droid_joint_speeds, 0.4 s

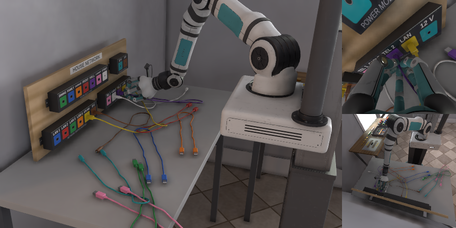R joints 38 61 96 132 48 19, 695 -321 63, 90 0 -44, -44 1 -90, 3, tips 0 -12 145, 12 0 145, 4 8 146, -3 7 145, -11 -2 146. Torso joints 731. Base. Camera -9 1155 707, 29 -86 -41, -94 -33 3

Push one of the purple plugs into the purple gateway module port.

[-0.04, 0.03, -0.10, -0.01, -0.06, 0.06, 0.71, 0.000, 0.000, 0.000, 0.000, 0.000, 0.000, 0.000, 0.000, 0.000, 0.000, 0.000, 0.000, 0.000, 0.000, 0.000, 0.000, -0.001, 0.000, -0.001]
